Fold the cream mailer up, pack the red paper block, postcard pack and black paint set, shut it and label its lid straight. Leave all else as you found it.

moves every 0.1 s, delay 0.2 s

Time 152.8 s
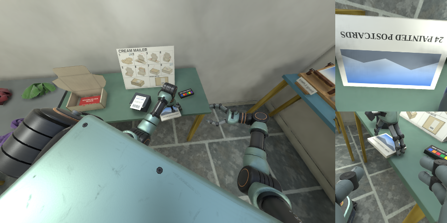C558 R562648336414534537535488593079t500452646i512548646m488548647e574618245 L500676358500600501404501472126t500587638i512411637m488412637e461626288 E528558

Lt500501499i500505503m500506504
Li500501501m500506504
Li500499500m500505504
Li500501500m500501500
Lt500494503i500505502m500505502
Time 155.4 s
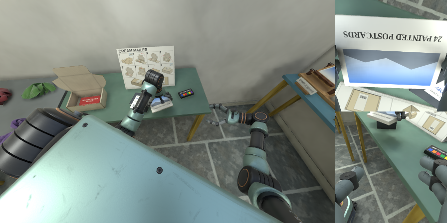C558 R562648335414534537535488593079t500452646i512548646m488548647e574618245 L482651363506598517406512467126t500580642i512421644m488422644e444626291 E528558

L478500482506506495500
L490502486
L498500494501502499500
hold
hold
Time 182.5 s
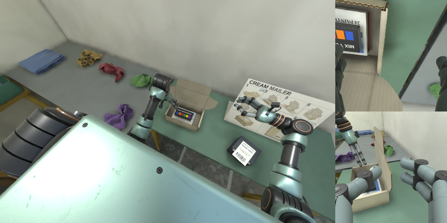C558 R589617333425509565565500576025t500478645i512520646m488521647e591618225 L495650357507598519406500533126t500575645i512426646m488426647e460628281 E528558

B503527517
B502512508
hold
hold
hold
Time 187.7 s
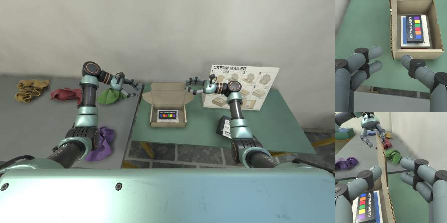C558 R525617366403509522522500597025t500478645i512520646m488521647e576619273 L450628365574567506498511401025t500522645i512480646m488480646e413611284 E500558

R496499499
hold
L501499499
Rt500503500i500497500m500496500
Rt500504500i500496500m500495500
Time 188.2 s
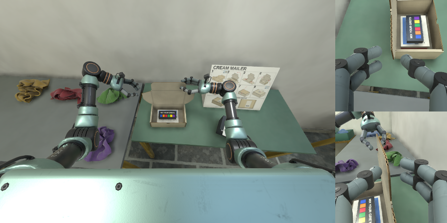C558 R520617366403508522522501597025t500478645i512520646m488521647e571620273 L450628365574567506498511401026t500522645i512479646m488479646e413611284 E500558

Rt500504500m500495500
Rt500504500i500496500m500495500
Rt500504500i500496500m500495500
Rt500504500i500496500m500495500
Rt500504500i500496500m500495500
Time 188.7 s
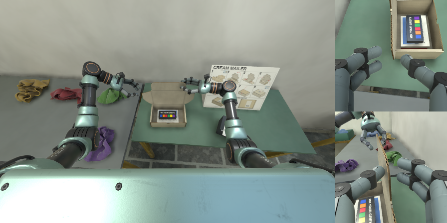C558 R520617366403508522522501597015t500483645i512516646m488515647e571620273 L450628365574567506498511401026t500522645i512479646m488479646e413611284 E500558

Rt500504500i500496500m500495500
Rt500504500i500496500m500495500
Rt500505500i500496500m500495500
Rt500505500i500496500m500496500
Rt500499500i500496500m500499500
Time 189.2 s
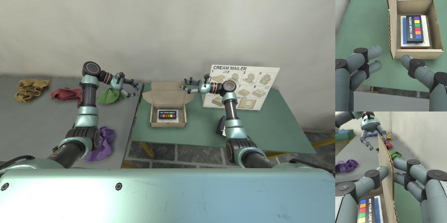C558 R520617366403508522522501597004t500488645i512510646m488508647e571620273 L450628365574567506498511401026t500522645i512479646m488479646e413611284 E500558

Ri500496500
Rt500505498i500498499m500495498
Rt500514494i500494497m500490496
Rt500521490i500490494m500486493
R500499498502500499500t500520490i500488494m500485492
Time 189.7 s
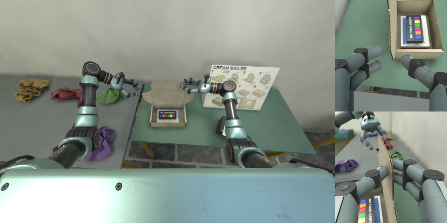C558 R520617366403508522522501597000t500489646i512507646m488506647e571620273 L450628365574567506498511401026t500522645i512479646m488479646e413611284 E500558

R500499496512499497500m500484492
R500499493523498495500
R500500490530497494500t500518491i500487494
R500501489532497493500i500486493m500486493
R500503488532497493500
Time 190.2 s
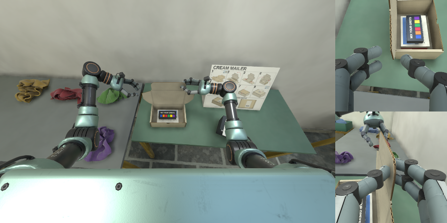C558 R519617364403509522520477595000t500492645i512508646m488504646e571620272 L450628365574567506498511401026t500522645i512479646m488479646e413611284 E500558

R500505488531497493500i500483492m500488494
R501508489531498493500
R501510490532498492500
R500513491532498491500t500517491i500480491
R500514493531498492500
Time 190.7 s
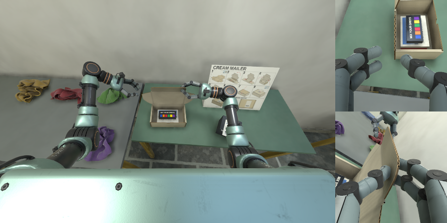C558 R519619358403507522510425566000t500492645i512511646m488504646e573623267 L450628365574567507498512401026t500522645i512479646m488479646e413611285 E500558

R501515495532497492500
R501514497532497492500i500483493m500486493
R501514498531498492500
R501514498531498492500
R501514500530498492500
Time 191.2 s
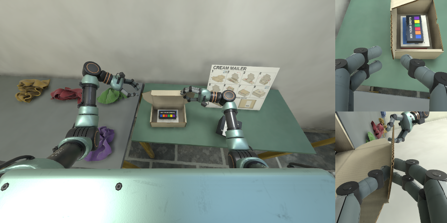C558 R519624355403507522495401511000t500492645i512508645m488505647e573624263 L450628365574567506498511401026t500522645i512479646m488479646e413611285 E500558

R501514503531498492500i500486494m500484492
R501514506530498493500
R501514507527498494500
R501510505516499495500
hold
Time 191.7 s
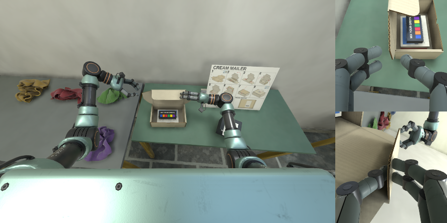C558 R520631357403507522483412455000t500492645i512507645m488506647e571624264 L450628365574567507498512401026t500522645i512479646m488479646e413611285 E500558

R500504499500500499500
hold
hold
R501502499496501500500
R501498497484501502500
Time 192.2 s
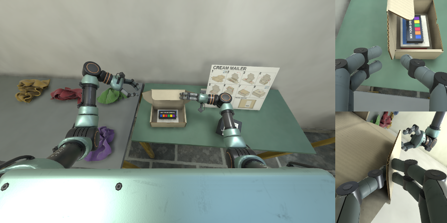C558 R519632358403508522481418446000t500492645i512507645m488506647e571624266 L450628365574567507498512401026t500522645i512479646m488479646e413611285 E500558

R501493495472502505500i500488496
R501490495465503507500
R501488496463503508500
R501486499464503507500
R500487501467503507500
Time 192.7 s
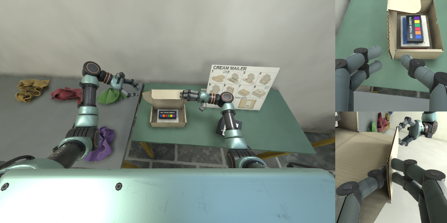C558 R519628356403508522488402484000t500492645i512506645m488506647e572624264 L450628365574567506498511401026t500522645i512479646m488479646e413611285 E500558

R500491501479502504500
hold
hold
hold
R501499499t500509496i500494498m500492497 L501499499499499500500
